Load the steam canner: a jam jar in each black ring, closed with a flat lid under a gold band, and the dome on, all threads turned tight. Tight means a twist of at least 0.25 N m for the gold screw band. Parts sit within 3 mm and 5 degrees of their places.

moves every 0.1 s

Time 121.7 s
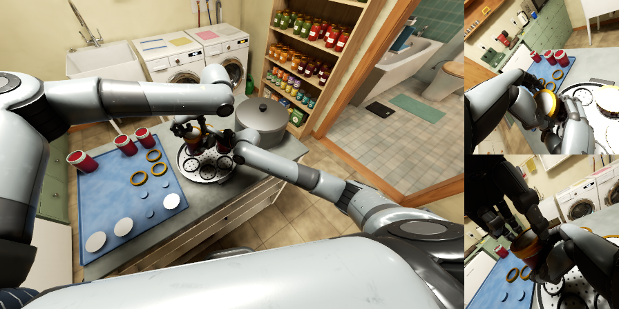C554 R459625351413541472469500595059t516509624i527584625m506586624r487540562e580608286 L460608352500600500600500501065t516494624i527413625m506412625r486457556e412544302

Rr500500497 L500498499500501500500
L500498499500508500500e499487498
Rt503533494i499485498m500484497r500501497 L500498500500518500500e497475495
L501497499500527500500e491474491
Rt503532494r500501498 L501497499499534500500
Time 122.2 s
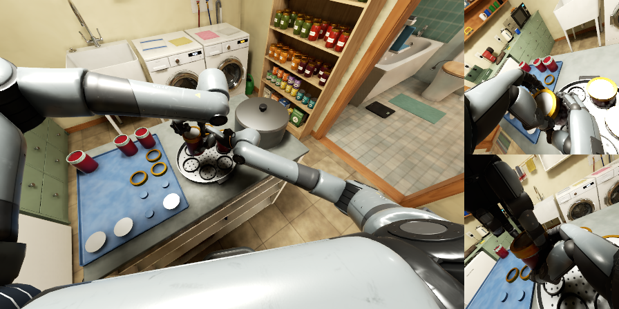C554 R459624351413541472469500595059t517509624i527584625m506586624r487541558e580608286 L461607352500600500596500471065t517494624i527413625m506412625r486457556e410537300

L500498499499541499500e475489484
Rt502530495i499486499m500485497r500501499 L499499499500545499500
L499499498500547499500
Rt502529496r500501499 L500499498500547500500
Rt502528496i499487499m500486498 L500498499500547500500
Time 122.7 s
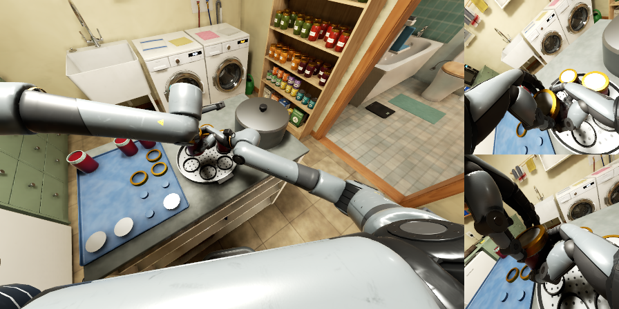C554 R459625351413541472469500595059t517509624i527584625m506586624r486542556e580608286 L461608351499600499541499409065t517494624i527413625m506412625r486457556e394534290

L500498499499547499500
L500499499499547499500
L499499499500547499500e480497474
Rt502530495i499486499m500485498 L499499499500545499500
L499498499500543499500
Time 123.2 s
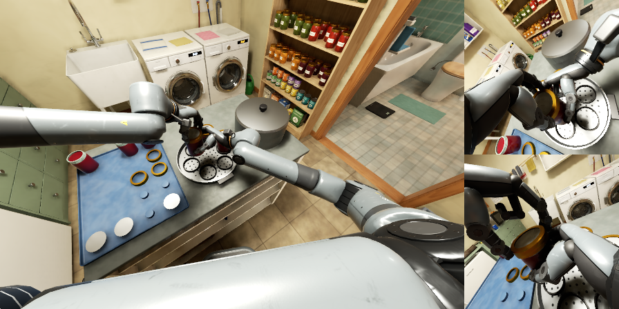C554 R459625351413541472469500595059t517509624i527584625m506586625r486543556e580608286 L461608351498600498457498410065t517494624i527413625m506412625r486457556e382533277

L499498500499540499500
L499499500499536499500
L499499501499534499500
L499499501499534500500e501516509
L499499500499536500500e499534512
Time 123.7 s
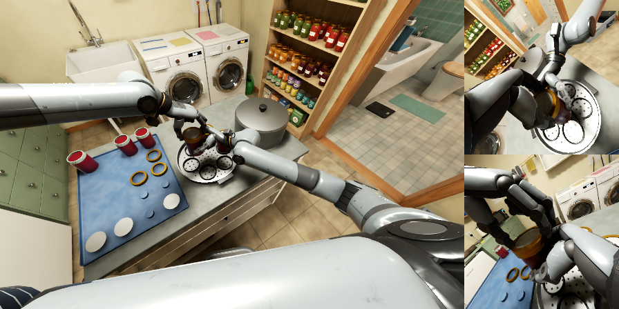C554 R459625351413541472469501595059t517509624i527584625m506586625r486543556e580608287 L460608351497600500410497458065t518493624i527413625m506412625r486457556e382534277

R500499499500500500500 L499499499499540499500
L499499499498544499500
L500499500498547500500
R502499500t501529495i499486499m500485497 L501499500498547500500
L500499500498545500500e531513530
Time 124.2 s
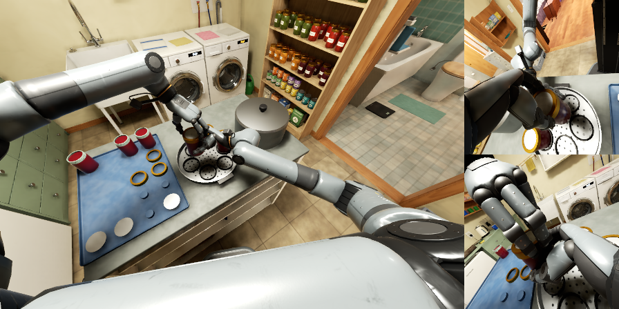C554 R459625351413541472470501595059t517509624i527584625m506587625r486543556e580608286 L460608351498600500408498538065t518493624i527413625m506412625r486457556e390548289

L500499499499543500500
L500498499499538500500e530504522
L500498499499531501500e527496518
L500498499499524501500
L500498499499517501500t499469495i500515499
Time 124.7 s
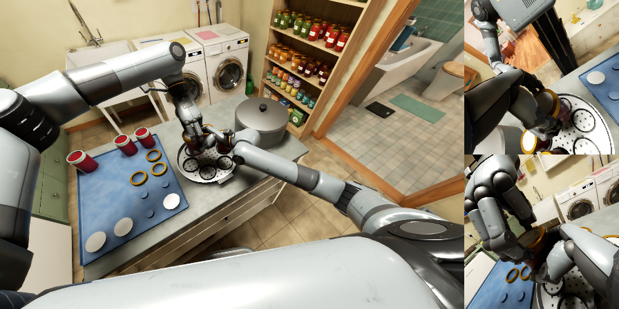C554 R459624351413541473470500595059t517509624i527584625m506586624r486543556e579609286 L460608351499600500444499583065t520493624i527413625m506413624r486457556e404549299

L500499499500510501500
L500499499500505501500
Rt501528496i499487499m500486499
Ri499488499m500487499 Lt495469495i500515499
Rt501527496 Li500515499m500516497
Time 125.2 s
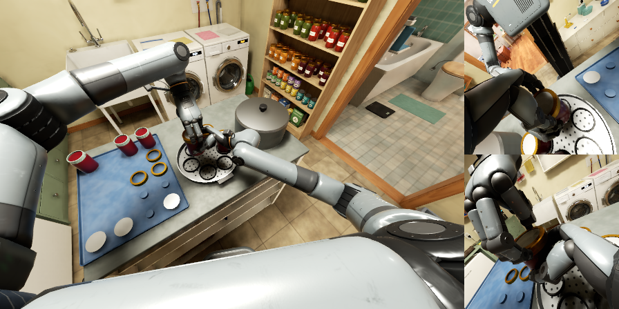C554 R459625352413541474471500596059t518509624i527584625m506586624r486543556e579610285 L460608351498600500449500586065t520493624i527412625m506412624r486457556e406550300

R501499499t500514499i500494500m500493500 Lt495471496i500515500
R501499499t499500500i500500501m500499500 Lt495471496i500514500
Rt500499500i500501500m500501500 Lt497472496i500514499m500516497
R502498500t500498500i500501500m500502500 Lt499471496i500514499
R510498502t500498500i500502500m500502500 L500498500501501500500t501473497i500513500
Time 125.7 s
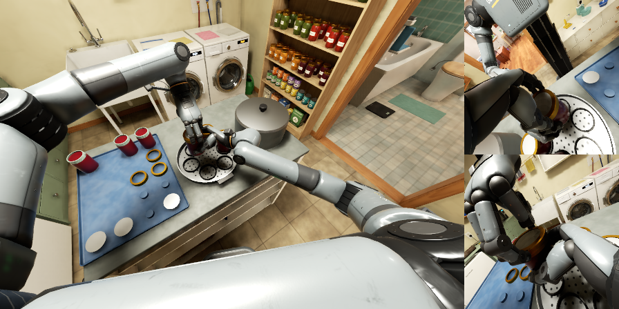C554 R460624352413541472470500595064t518507624i527586625m506588624r486542556e580608286 L460608351498600500450499586065t513493623i527413625m506411624r486457556e407550300

R524496507t500498500i500502500m500502500 Lt503474497i500512500
R539495512t500492500i501507500m500508500r500499504 L497503504500496500500t504475498i500512500m500516498
R551493516t500488500i501510500m500513500r500498506e541453509 L493511512500489500500t505475498i500512500
R557493519500500499500t500486499i502516499m500516500r500498507e538455503 L488521522500482500500i500512500
R558492520t500488498i501512498r500499506e528472493 L482528530501476500500t504469496i500514499m500517497
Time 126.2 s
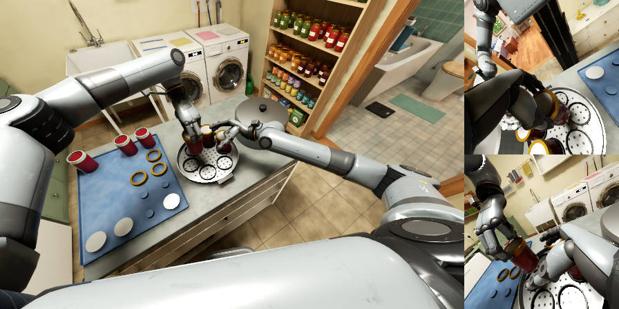C554 R485622360413542473470501595095t517492623i529603624m506605625r487540563e596591288 L456615358498600499434499575065t515494624i527414625m506412624r486457556e407553301

R557492519m500505500r500500504 L479531532501473499500t504467495i500514499m500518497
R557491518 L479530531501473499500i500514499
R557491518501499500500r500500501 L483525526501477499500i500514499
R556492518r500500501 L489518519501483500500t504469496i500514499m499517497
R549494515 L494509512501490500500t504470496i500513499
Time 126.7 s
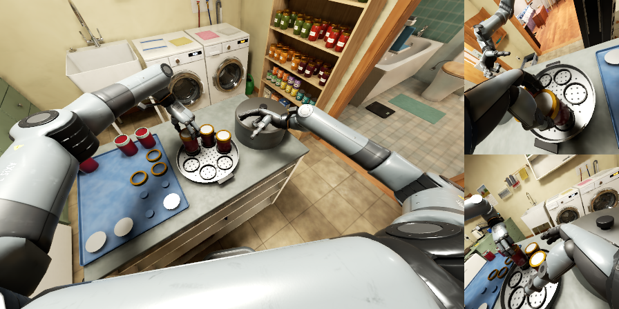C554 R515617369414542473470499595096t517487622i529606623m506607625r487540566e604588280 L448629372500600499410500543065t516494624i527413625m506412624r486457556e413561302

R536496510 L498502505501496500500
R521497506
R508498502
R501499500 Lt502471497i500513500m499516498
Li500513500
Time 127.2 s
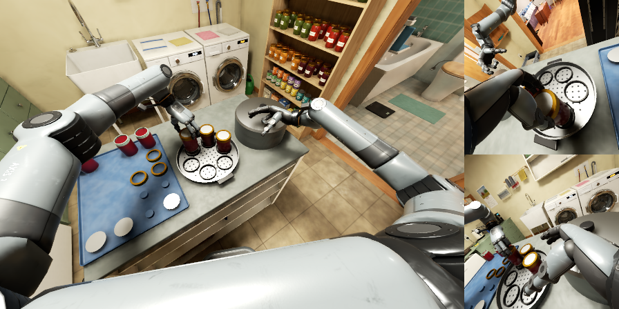C554 R523616372414542472470500595096t517487622i529606623m506607625r487540567e605589279 L447630373500600500409500541065t516494624i527413625m506412624r486457556e414562303

Li500513500
Lt503470496i500513499m499516497
Lt503468496i500514499m499517497
Lt503468495i500515499
Li500514499
Li500514500m499517497
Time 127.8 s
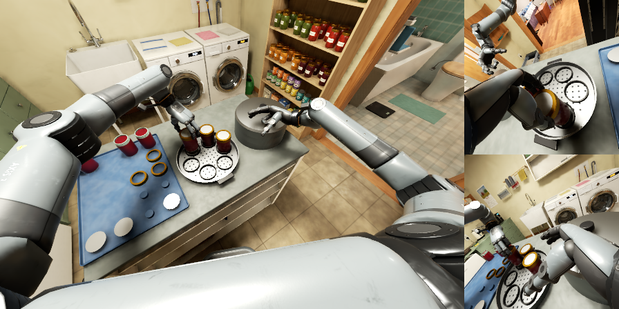C554 R523616372414542472470500595096t517487622i529606623m506607624r487540567e605589279 L447630373500600500409500541065t516493624i527413625m506412625r486457556e413562303

Lt503469496i500514500m499517497
hold
Lt503471496i500513499m499516497
Lt503470496i500514499m499517497
Lt503469496i500514499m499517497
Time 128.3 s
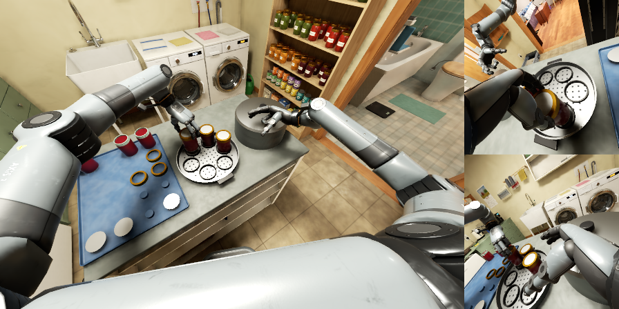C554 R523616372414542472470500595096t517487622i529606623m506607625r487540567e605589279 L447630373500600500409500541065t517494624i527413625m506412625r486457556e413562303

Li500514499m499517497
L500499499t502470496i500514499m499516497
L500508499i500513499m499516497e504501502
L500517499500500499500
L501517499t503471497i500513500m499516497
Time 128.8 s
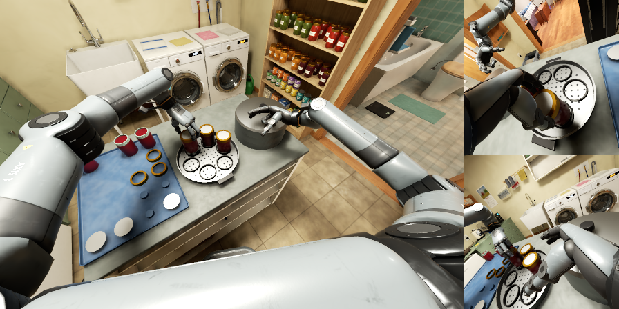C554 R523616372414542472470500595096t517487622i529606623m506607625r487540567e605589279 L447634373500600500409501541065t516493624i527413625m506412625r486457556e415563303

L500512500
Lt502472497i500513500m499515497
L500500499
Lt502469496i500514499m499516497
hold
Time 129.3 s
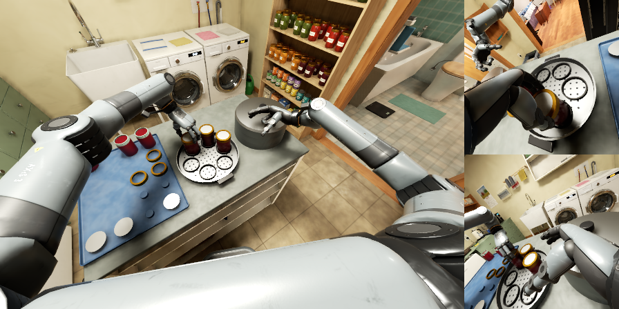C554 R523616372414542473470500595096t517487622i529606623m506607625r487540567e605589279 L447637373501600500409501541065t516494624i527413625m506412624r486457556e417565304

L500501499t502476498i500511500m499513498
Lt501492500i500503500m500504500
L500500500t500501500i500499500m500499500
Lt500501500i500499500m500499500
Lt500501500i500498500m500498500
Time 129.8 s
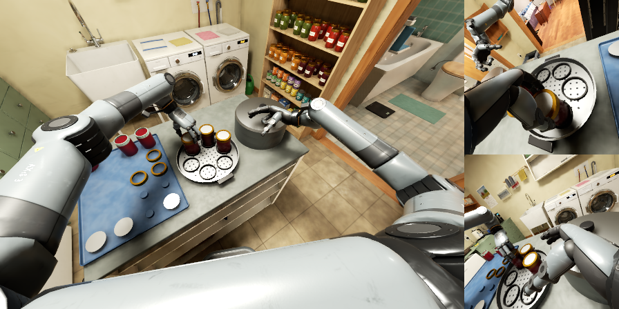C554 R523616372414542473470500595096t517487622i529606623m506607625r487540567e605589279 L447637373501600500409501541069t516496624i527412625m506411625r486457556e417565304

L500499500t500502500i500498500m500498500
L500495499t500506500i501494500m500494500r500501502
L498481496500498500500m500495500r500502505
L494469490500495500500m500497500r500503506
L485473476500493500500t501500500r500502507e449479477
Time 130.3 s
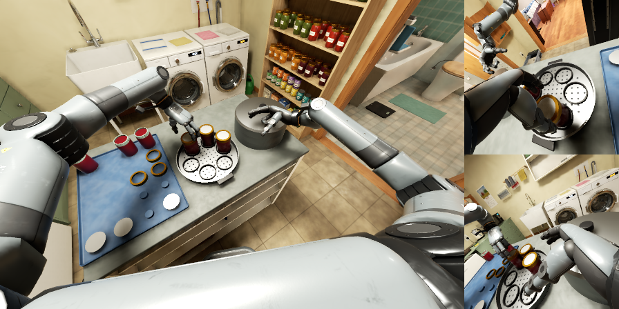C554 R523616372414542472470500595096t517487622i529606623m506607625r487540567e605589279 L445628370500600500407500537081t516502624i528406625m506405625r487460562e408561300

L478485462500493499500r500501505e442481464
L474497452500492499500r500500504e443485456
L471508446499492499500e449489451
Re501499500 L469514444499492499500e457490449
L469517444499492500500e465490449
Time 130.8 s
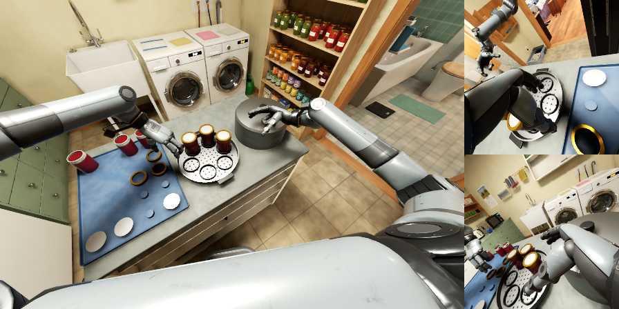C554 R523616372414542472470500595096t517487622i529606623m506607625r487540567e605588279 L430630344501600500403500522080t517501624i528405625m506405625r487460567e380553278

L469518444499491500500e471490447
L469519444500491499500e478487450
L469520444500492499500
L470520445499492500500
L470520446499492500500
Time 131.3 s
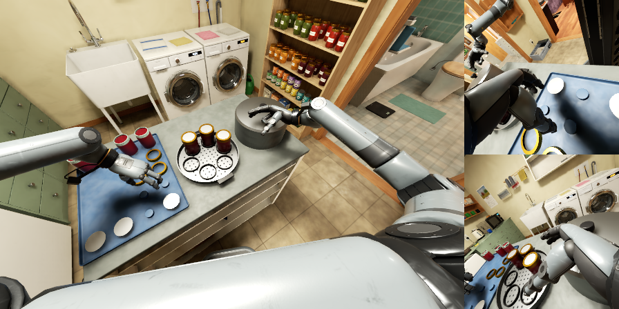C554 R523616372414542473470500595096t517487622i529606623m506607625r487540567e605588279 L411641311501600500400501504080t517501624i528405625m506405625r487460567e367544245

L470521445499492500500
L470520446500492500500
L470520446500492500500
L474517454499493500500
L481513466499495500500
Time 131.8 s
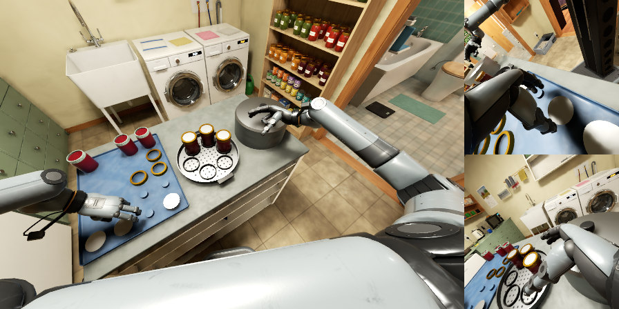C554 R523616372414542473470500595096t517487622i529606623m506607625r487540567e605588279 L397651288501600500400501491080t517501624i528405625m506405625r487460567e368538231

L489508480500497500500
L495503492
L499500498
hold
hold
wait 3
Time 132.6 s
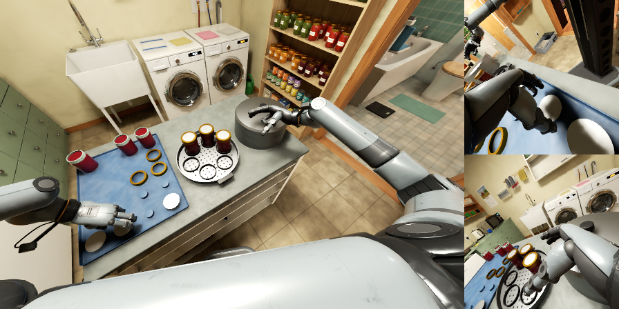C554 R523616372414542473470500595096t517487622i529606623m506607625r487540567e605588279 L395652284501600500401501490080t517501624i528405625m506405625r487460567e368536229

L500510501
L500518501499500500500
L499518500
L499513500
L500510500
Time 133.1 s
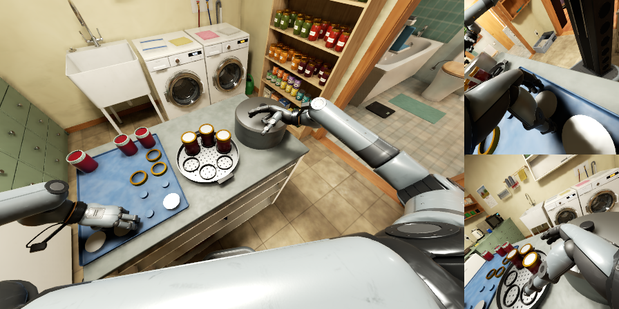C554 R523616372414542473470500595096t517487622i529606623m506607625r487540567e605588279 L395659284501600499401501490080t517501624i528405625m506405625r487460567e367541232

L501508499
L500505499
hold
L499502500500500500500
hold
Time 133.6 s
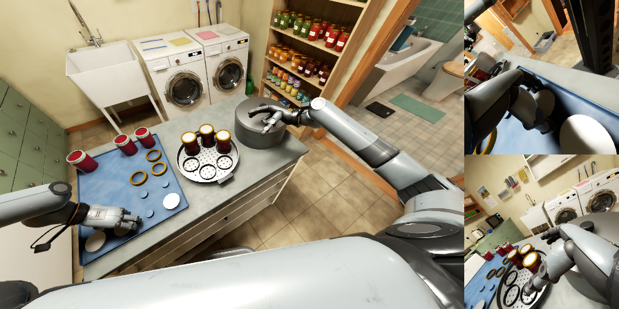C554 R523616372414542473470500595096t517487622i529606623m506607625r487540567e605588279 L395661284502600500401502490080t517501624i528405625m506405624r487460567e367542233

hold
L500498500
L500495500
L500495500
hold
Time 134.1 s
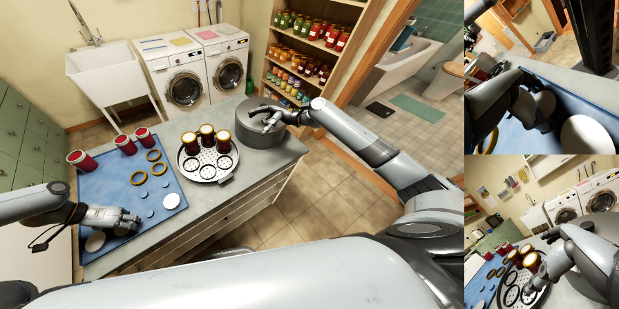C554 R523616372414542472470500595096t517487622i529606623m506607625r487540567e605588279 L395659284502600500401501490080t517501624i528405625m506405625r487460567e367541232

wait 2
Lt500498500i500503500m500503500
Lt500495500
hold
Lt501495500i500503500m500503500
Lt501496500
Lt501496500i500503500m500503500
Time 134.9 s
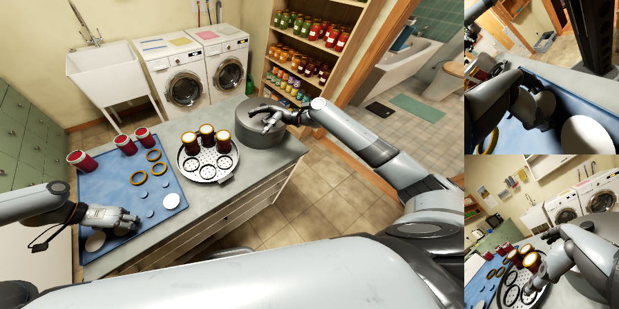C554 R523616372414542473470500595096t517487622i529606623m506607625r487540567e605588279 L395659284501600500401501490068t518494624i527410625m506410625r487460567e367541232

Lt500497500i500503500m500503500
Lt500497500
Lt500497500i500503500m500503500
Li500503500
Lt500498500m500502500
Lt500497500i500503500m500503500
L499498502500499500500
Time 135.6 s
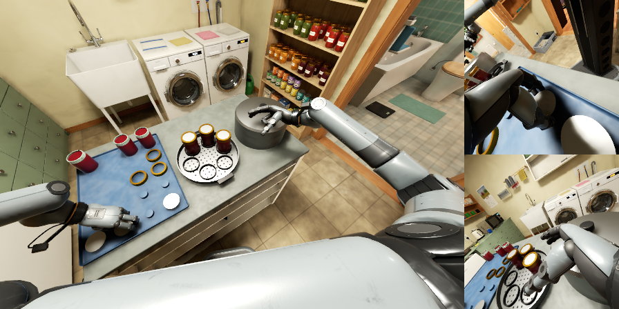C554 R523616372414542473470500595096t517487622i529606623m506607625r487540567e605588279 L395659284502600500401501490061t518491624i527414625m506414625r487460567e367541232

L496489513500493500500t501496500
L492480527500485500500i500503500m500503500
L487477543500476500500
L483477553500470500500
L481478559501468500500
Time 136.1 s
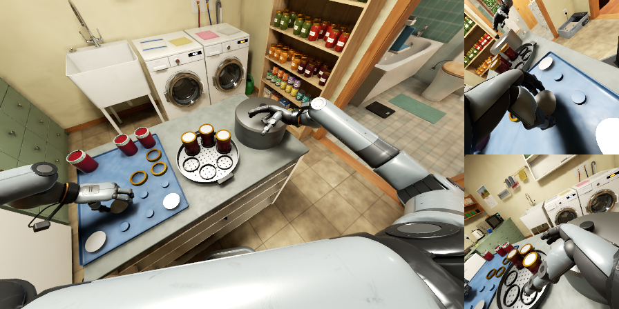C554 R523616372414542473470500595096t517487622i529606623m506607625r487540567e605588279 L389649304501600500412501452060t519491624i527415625m506415625r487460567e367539233

L481479560501467500500e500498511
L481479560501466501500
L482479560501466501500
L483481555500469501500
L484481552501471501500
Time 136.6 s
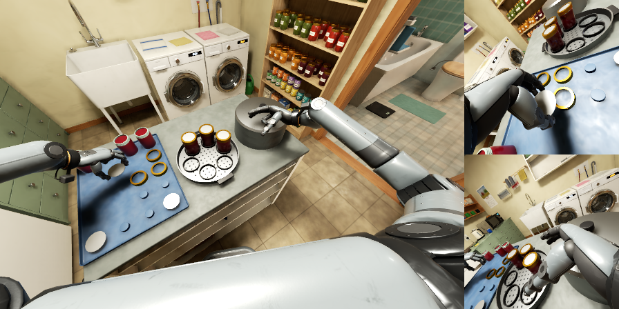C554 R523616372414542473470500595096t517487622i529606623m506607625r487540567e605588279 L379638336501600499455500411060t519491624i527415625m506415625r487460567e367540240

L484483550501471501500
L485485551501472500500
L485487553502472501500
L483491556501470502500
L483493555501470501500
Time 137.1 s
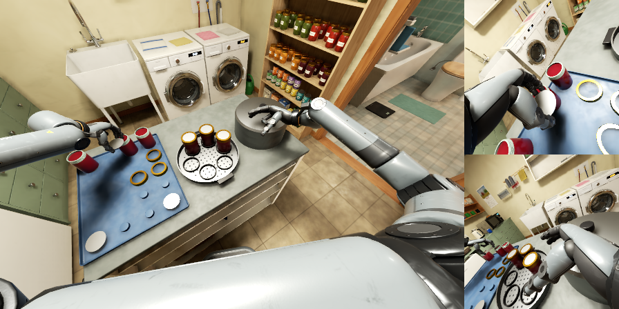C554 R523616372414542473470500595096t517487622i529606623m506607625r487540567e605588279 L372631365501600500507500400060t519491624i527415625m506415625r487460567e369546255

L486496544501476501500
L491499530501484501500e510509527
L495500514501492502500
hold
hold
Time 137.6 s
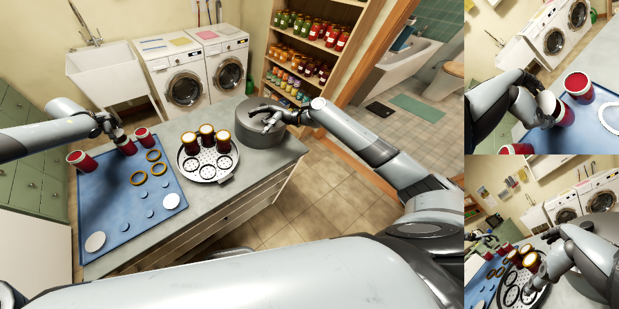C554 R523616372414542473470500595096t517487622i529606623m506607625r487540567e605588279 L368630375500600501528501404060t519491624i527415625m506415625r487460567e373550266

hold
hold
hold
hold
hold
L501511499500500499500
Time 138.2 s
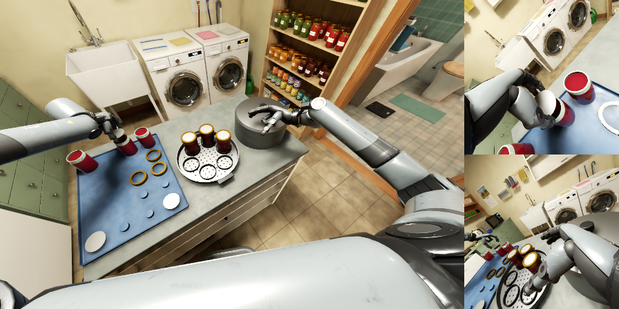C554 R523616372414542473470500595096t517487622i529606623m506607625r487540567e605588279 L368630375499600501527501404060t519491624i527415625m506415625r487460567e373550266

L501522499
L501521499500500499500
L500513500
L500506500
hold
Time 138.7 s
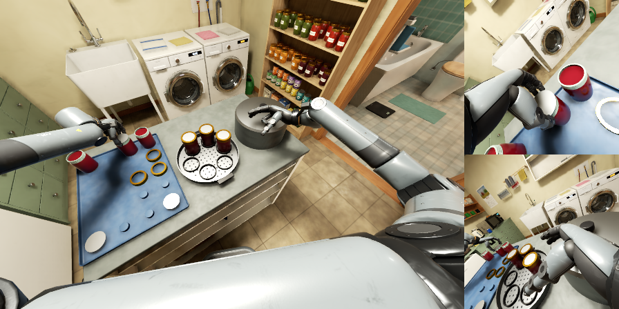C554 R523616372414542473470500595096t517487622i529606623m506607625r487540567e605588279 L369638375501600501527500404060t519491624i527415625m506415625r487460567e374554268

hold
hold
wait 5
Lt499505500i500497500m500497500
hold
Lt499506500
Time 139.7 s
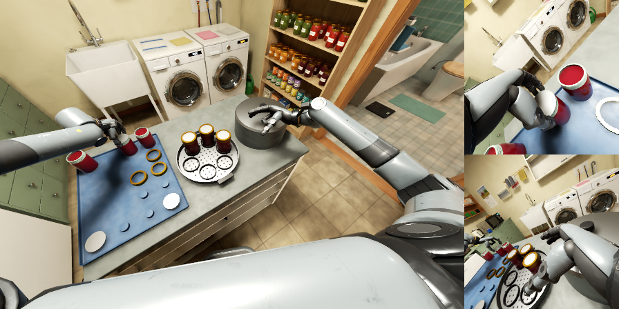C554 R523616372414542473470500595096t517487622i529606623m506607625r487540567e605588279 L369638375501600501527500404065t518494624i527413625m506413625r487460567e374554268

Li500497500m500497500
hold
Lt500502500i500498500m500497500
Li500498500
Lm500498500
Li500498500m500498500
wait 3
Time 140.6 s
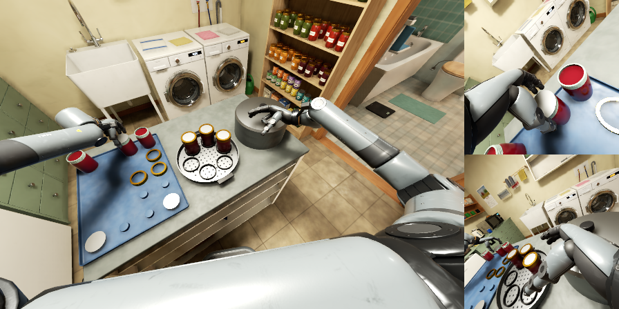C554 R523616372414542473470500595096t517487622i529606623m506607625r487540567e605588279 L369638375501600501527500404075t518499624i528408625m506407625r487460567e374554268

L501483499500495500500t499504500i500495500m500496500
L506468498500488500500
L524466495500481500500
L544472491500475500500
L556483488500472500500m500499500e505493510
